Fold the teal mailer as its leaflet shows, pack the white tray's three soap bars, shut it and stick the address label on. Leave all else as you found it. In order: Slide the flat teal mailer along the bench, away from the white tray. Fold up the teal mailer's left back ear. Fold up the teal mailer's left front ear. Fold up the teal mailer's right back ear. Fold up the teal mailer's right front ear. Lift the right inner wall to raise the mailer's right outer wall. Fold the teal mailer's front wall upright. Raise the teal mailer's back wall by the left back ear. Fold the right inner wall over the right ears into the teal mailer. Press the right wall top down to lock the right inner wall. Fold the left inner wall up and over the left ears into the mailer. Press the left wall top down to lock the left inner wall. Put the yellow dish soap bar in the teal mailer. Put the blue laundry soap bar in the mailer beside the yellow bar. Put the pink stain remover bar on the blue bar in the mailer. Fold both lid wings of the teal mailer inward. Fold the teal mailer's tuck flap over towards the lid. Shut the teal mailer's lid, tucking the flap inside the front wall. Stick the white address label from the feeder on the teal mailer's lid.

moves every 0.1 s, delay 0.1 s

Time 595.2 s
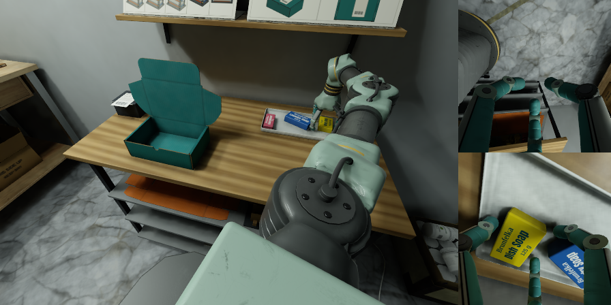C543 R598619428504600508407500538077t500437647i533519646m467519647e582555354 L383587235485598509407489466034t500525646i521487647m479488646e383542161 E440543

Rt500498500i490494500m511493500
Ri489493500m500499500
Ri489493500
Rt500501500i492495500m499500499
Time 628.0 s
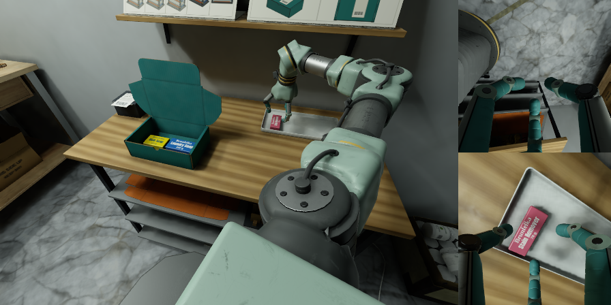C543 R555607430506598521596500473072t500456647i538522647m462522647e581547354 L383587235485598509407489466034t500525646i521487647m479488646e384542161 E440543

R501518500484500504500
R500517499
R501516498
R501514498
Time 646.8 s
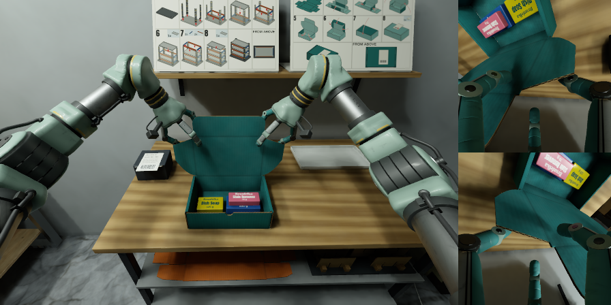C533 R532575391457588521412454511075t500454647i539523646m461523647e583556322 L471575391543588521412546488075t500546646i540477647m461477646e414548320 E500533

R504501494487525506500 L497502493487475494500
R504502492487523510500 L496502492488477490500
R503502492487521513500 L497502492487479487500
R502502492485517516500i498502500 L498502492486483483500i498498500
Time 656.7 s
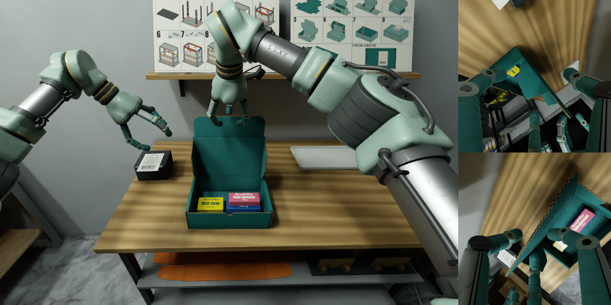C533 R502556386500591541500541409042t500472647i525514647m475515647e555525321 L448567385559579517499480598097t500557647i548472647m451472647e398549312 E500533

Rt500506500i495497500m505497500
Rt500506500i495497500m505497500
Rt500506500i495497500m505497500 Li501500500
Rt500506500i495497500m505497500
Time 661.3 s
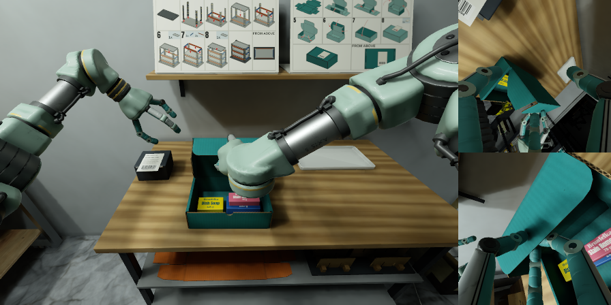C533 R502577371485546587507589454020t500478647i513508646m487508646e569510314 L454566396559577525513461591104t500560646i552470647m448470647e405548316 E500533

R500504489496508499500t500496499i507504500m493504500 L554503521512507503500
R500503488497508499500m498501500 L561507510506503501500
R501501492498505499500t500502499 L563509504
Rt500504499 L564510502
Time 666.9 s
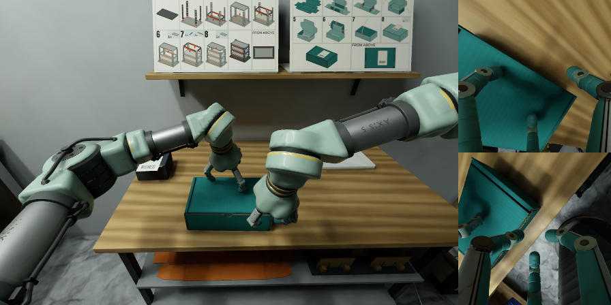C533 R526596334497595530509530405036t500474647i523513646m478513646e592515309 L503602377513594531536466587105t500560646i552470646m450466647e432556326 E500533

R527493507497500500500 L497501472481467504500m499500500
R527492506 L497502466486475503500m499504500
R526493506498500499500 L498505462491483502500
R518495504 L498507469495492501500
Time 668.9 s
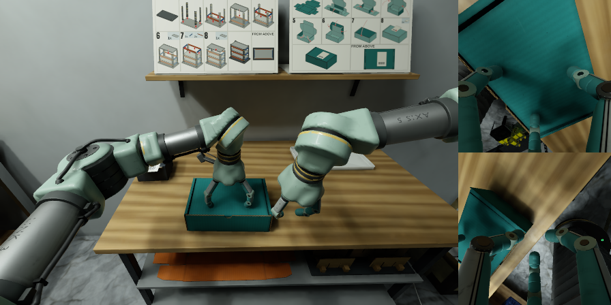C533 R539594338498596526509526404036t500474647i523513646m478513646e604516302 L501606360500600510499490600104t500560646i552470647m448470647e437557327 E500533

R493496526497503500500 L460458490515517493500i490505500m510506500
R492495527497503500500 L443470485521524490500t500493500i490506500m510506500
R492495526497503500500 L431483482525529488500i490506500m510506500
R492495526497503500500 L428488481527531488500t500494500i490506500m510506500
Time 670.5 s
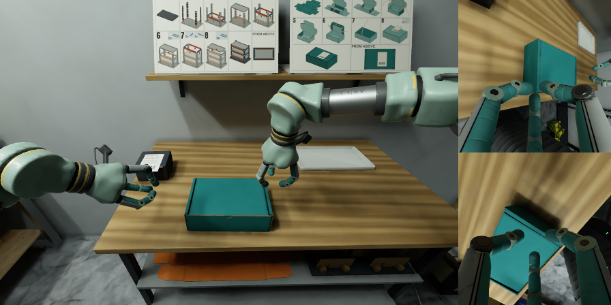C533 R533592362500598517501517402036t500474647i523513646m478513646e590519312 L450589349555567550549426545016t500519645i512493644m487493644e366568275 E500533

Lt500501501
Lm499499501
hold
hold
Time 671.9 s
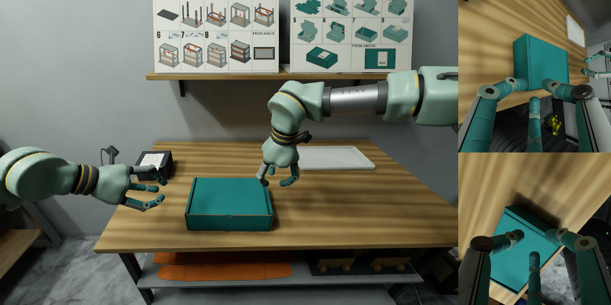C533 R534591362500598517501517402036t500474647i523513646m478513646e591518311 L456588347565560547547420537026t500521647i518490646m482489647e366569275 E500533

L526492497507510485500e502507502
L525490498509508483500e503508502
R501499498 L523487501509506481500e501507501
L520485504510503480500e502510501
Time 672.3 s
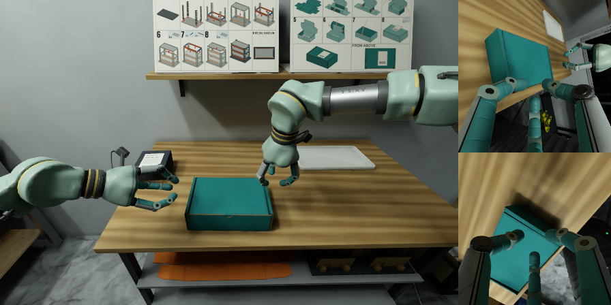C533 R534591362500598517501517402036t500474647i523513646m478513646e591518311 L465585347579545543537411526026t500521647i518490646m482489647e367571276 E500533

L515485507510500479500e503509502
L510485511510496479500e503511501
L503486516510492480500e503511501
L496489521510487481500e503511501
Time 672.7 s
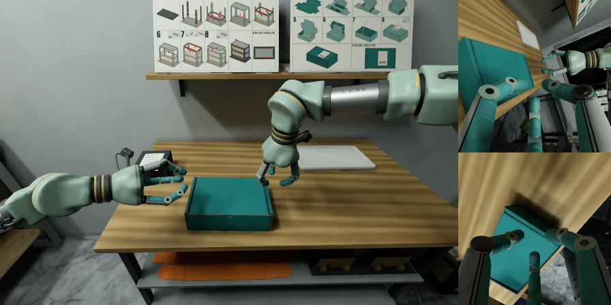C533 R534590361500598517501517402036t500474647i523513646m478513646e591518311 L471581348587523544518403516026t500521647i518490646m482489647e367573276 E500533

L488493525509484483500e503511501
R501499499 L482498527508481485500e503511501
L475504528506478488500e504512501
L470511529505475491500
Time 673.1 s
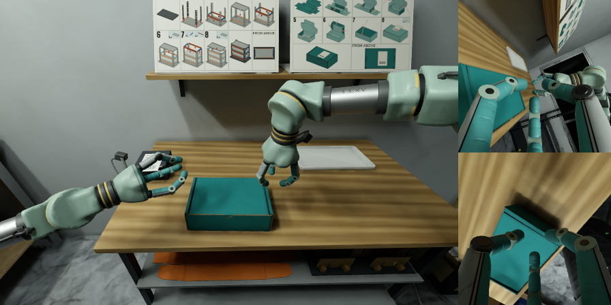C533 R534591361500598517501517402036t500474647i523513646m478513646e591518311 L468577356582499558495400506026t500521647i518490646m482489647e368576276 E500533

L465517527503473494500
L462522525501473497500
L460526521500473500500
L460529517498474503500
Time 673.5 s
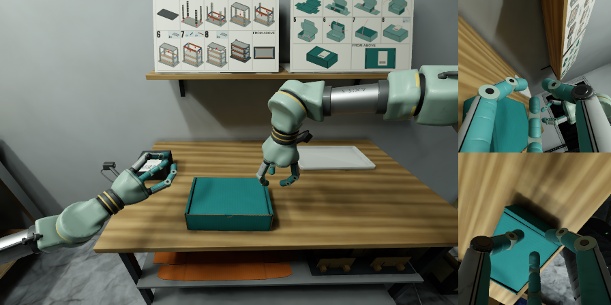C533 R534590361500598517501517402036t500474647i523513646m478513646e591518311 L455582368558487580484401497026t500521647i518490646m482489647e368579275 E500533

L461530513497475505500
L463529509496478506500
L467528506496480507500
L471526503496483507500e502504502
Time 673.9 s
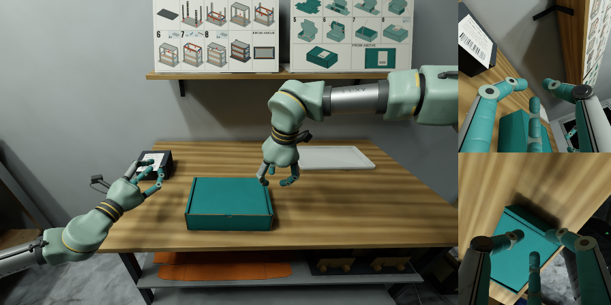C533 R534590361500598517501517402036t500474647i523513646m478513646e591518311 L441592374533492594489401495026t500521647i518490646m482489647e369582274 E500533

L476521501497485506500
L480517499497488505500
L486512498497491504500
L491507498498495503500
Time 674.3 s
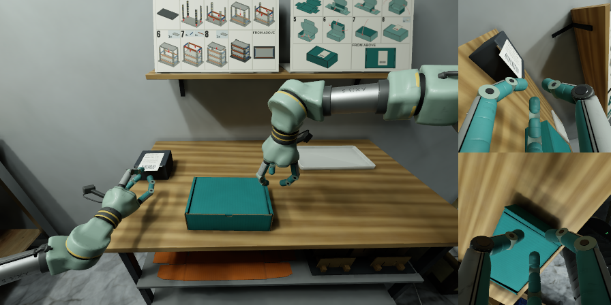C533 R534590361500598517501517402036t500474647i523513646m478513646e591518311 L431601375516498599497400498026t500521647i518490646m482489647e369583274 E500533

hold
L499500499
hold
hold
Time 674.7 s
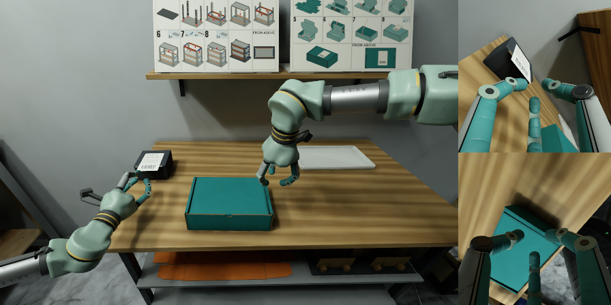C533 R534590361500598517501517402036t500474647i523513646m478513646e591518311 L428603375512500599500400500026t500521647i518490646m482489647e369584274 E500533

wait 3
L502498499
hold
hold
L502498500
hold
hold
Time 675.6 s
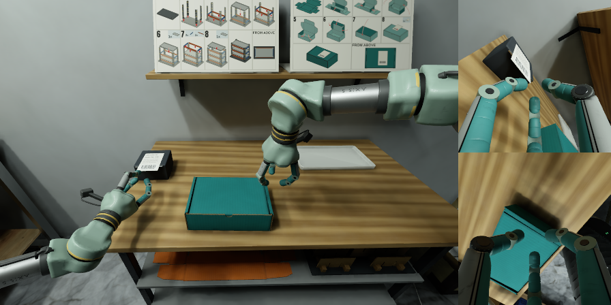C533 R534590361500598517501517402036t500474647i523513646m478513646e591518311 L429603375512500599500400500026t500521647i518490646m482489647e369584274 E500533

L501498499
L500501504
L498508514
L496515525500501501500
L495519532
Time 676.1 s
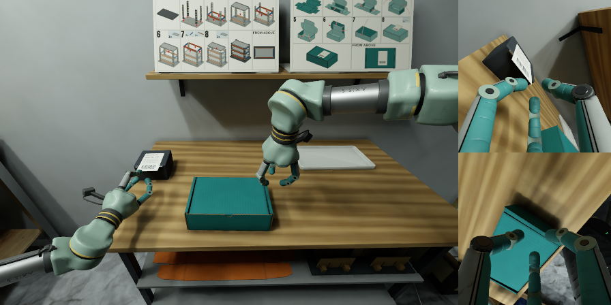C533 R534590361500598518501517402036t500474647i523513646m478513646e591518311 L428605378512500599500400500026t500521647i518490646m482489647e370584275 E500533

L496517531
L498510527
L499503522
L499499520e509498515
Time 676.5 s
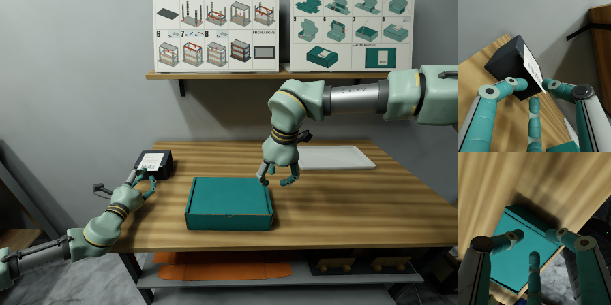C533 R534590361500598517501517402036t500474647i523513646m478513646e591518311 L427611388513500599500400500026t500521647i518490646m482489647e374588280 E500533

L500498516e508498513
hold
L501498503
hold
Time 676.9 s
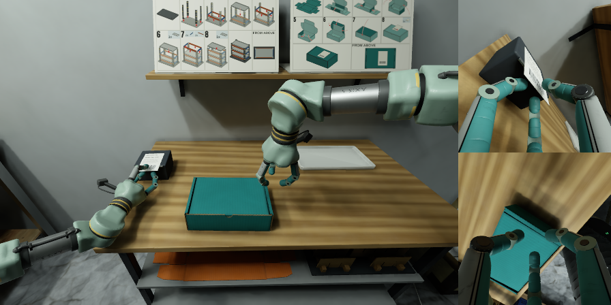C533 R534590361500598517501517402036t500474647i523513646m478513646e591518311 L427611393513500599500400500026t500521647i518490646m482489647e376588284 E500533

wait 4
R502499500
hold
R502500499
hold
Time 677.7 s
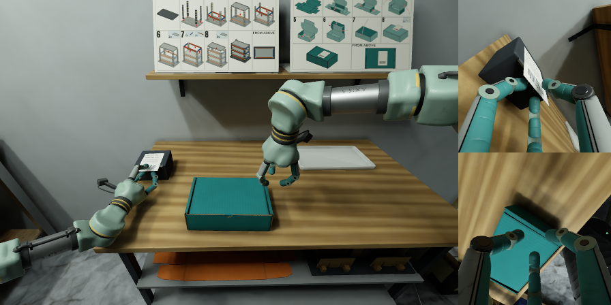C533 R534590362500598517501517402036t500474647i523513646m478513646e591518311 L427611394512500599500400500026t500521647i518490646m482489647e377588284 E500533

hold
hold
Lt500497500i498501500m503502500
Lt500495500i496502500m504503500
Lt500495500m505503500
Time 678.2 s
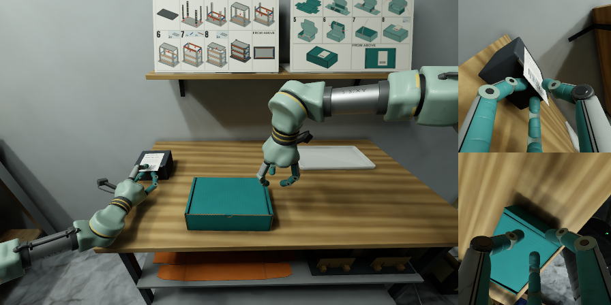C533 R534591361500598517501517402036t500474647i523513646m478513646e591518311 L427611394512500599500400500025t500520647i518490646m482490647e376588284 E500533

Lt500495500i496502500m505503500
Lt500495500i496502500m505503500
Lt500495500i496502500m505503500
Lt500495500i496503500m505503500
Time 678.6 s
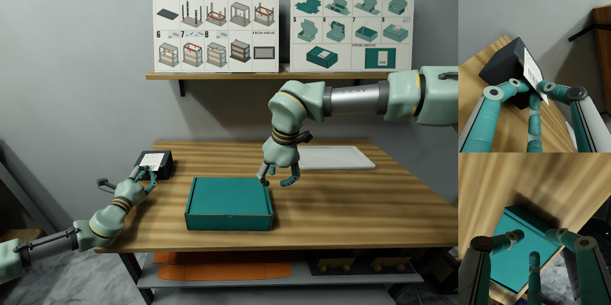C533 R534591361500598517501517402036t500474647i523513646m478513646e591518311 L427611394512500599500400500013t500514647i513492647m488493647e376588284 E500533

Lt500500499i496503500m505503500
Lt500501499i496503500m505503499
Li495503500m504502499
Li495502500
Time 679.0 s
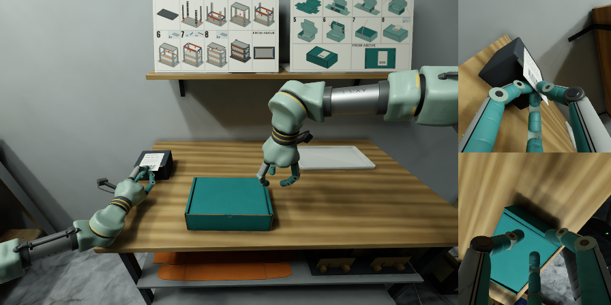C533 R534591361500598517501517402036t500474647i523513646m478513646e591518311 L427611394512500599500400500004t500513647i509495647m494497647e376588284 E500533

Lt500496499i494503497m506503497
Lt500486493i483509487m518510487
Lt500478486i473515476m528515476
Lt500476484i471516473m531516472
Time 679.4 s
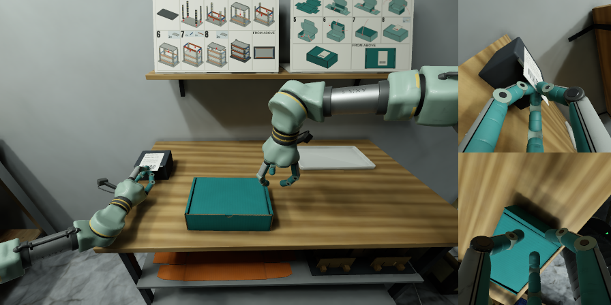C533 R534591361500598517501517402036t500474647i523513646m478513646e591518311 L427611394512500599500400500000t500511646i506498646m495499646e376588284 E500533

hold
L500498498
hold
L500497498
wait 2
L500497498
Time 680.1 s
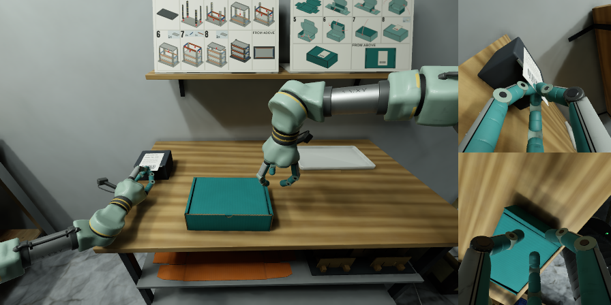C533 R534591361500598517501517402036t500474647i523513646m478513646e591518311 L427611394513500599500400500000t500510645i505499645m495499646e376587284 E500533

hold
L501494495
L501491491
L501488488
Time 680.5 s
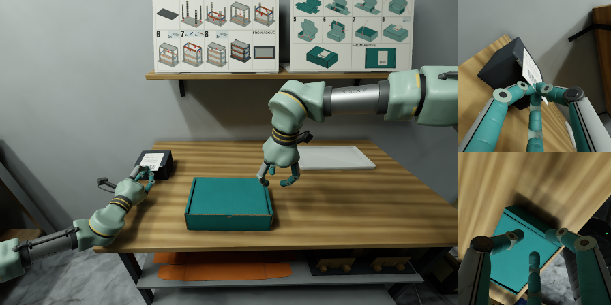C533 R534591361500598517501517402036t500474647i523513646m478513646e591518311 L427610394512500599500400500000t500509645i505499645m495499646e376587284 E500533

L501486486500500500500
L502478478498500500500
L506469467495500501500
L518466461494501501500
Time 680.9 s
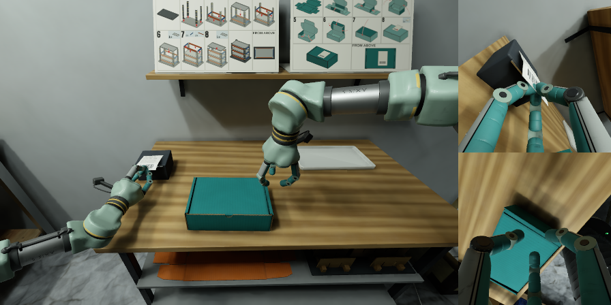C533 R534591361500598517501517402036t500474647i523513646m478513646e591518311 L427606389512501599500400501000t500509645i505499645m495499646e374585281 E500533

L533470463495501501500
L548481470496502500500
L556489478
R501499500 L560494483498502501500e527515533
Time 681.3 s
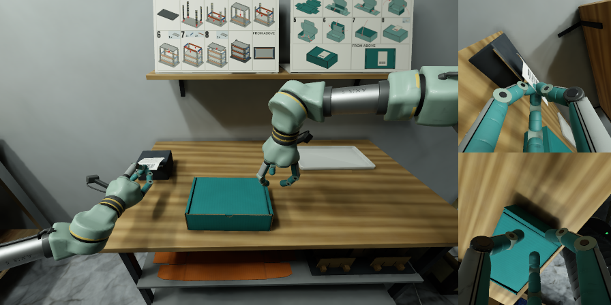C533 R534591362500598518501518402036t500474647i523513646m478513646e591518312 L436597377513507599501400507000t500509645i505499645m495499646e371580280 E500533

L561496484e533519536
L561497483499502501500e537520536
L561497483499502500500e542524535
L561497483e545527533
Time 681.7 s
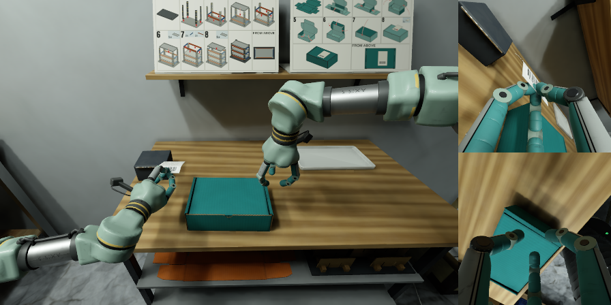C533 R534591362500598517501517402036t500474647i523513646m478513646e591518311 L456596372515509598502400509000t500509645i505499645m495499646e381586291 E500533

L561497483499502500500e549527531
L561498481e554528528
L560499480e557529524
L559500477500501500500e560531519
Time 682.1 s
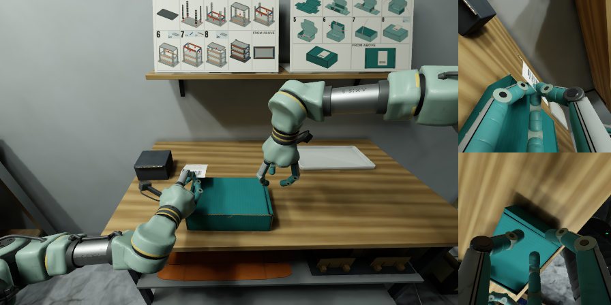C533 R534591361500598517501517402036t500474647i523513646m478513646e591518311 L476595366517510598502401510000t500509645i505499645m495499646e397595301 E500533

L557502474e562532513
L556502472
L553502472
L539501479
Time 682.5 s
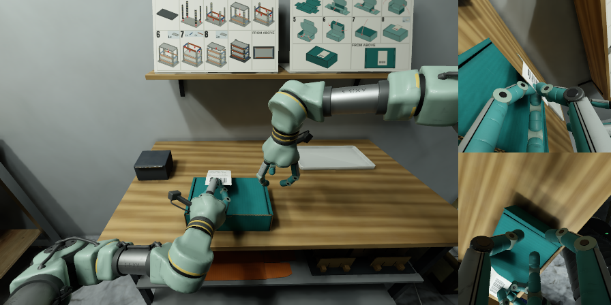C533 R534591361500598517501517402036t500474647i523513646m478513646e590518311 L496596358518511598502401510000t500509645i505499645m495499646e418606306 E500533

hold
hold
hold
hold
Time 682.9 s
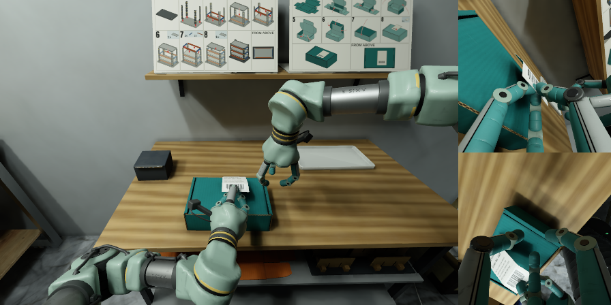C533 R534591362500598517501517402036t500474647i523513646m478513646e590518311 L506596353518510598502401510000t500509645i505499645m495499646e430612306 E500533

hold
L500499499
hold
L499500499
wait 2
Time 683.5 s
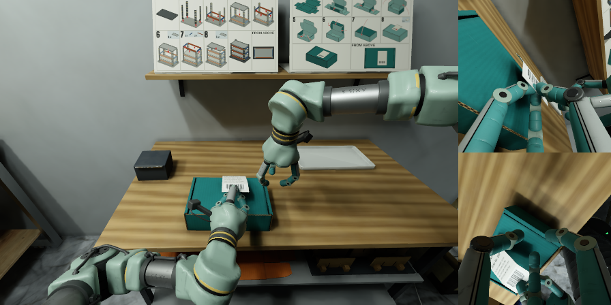C533 R534591362500598517501517402036t500474647i523513646m478513646e590518311 L506597353518511598502401510000t500509645i505499645m495499646e430612306 E500533

hold
R491501505 L500501499
R481503512 L500503499
R473504517500501500500 L499505499
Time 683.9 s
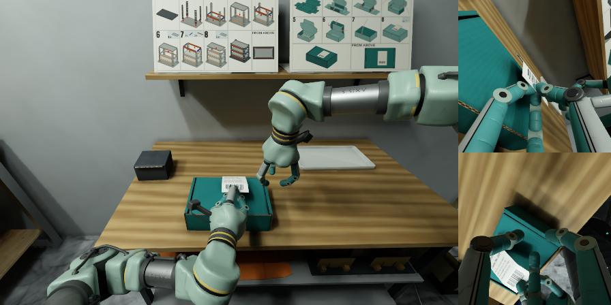C533 R534591362500598517501517402036t500474647i523513646m478513646e590518312 L505597353518510598502401510000t500509645i505499645m495499646e429612306 E500533

R470504518 L499505499
R471504518 L499505499
R471505518 L500505499
R472505518 L500505499
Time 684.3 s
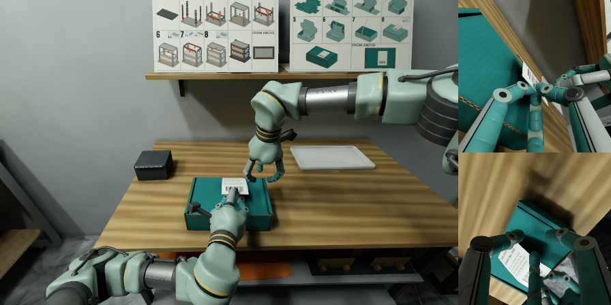C533 R524593368500599517500517401036t500474647i523513646m478513646e580521316 L506599353518511598502401510000t500509645i505499645m495499646e429612305 E500533

R472505518 L500505499
R472504518 L500505499
R473505516500501500500 L500505499
R477509511
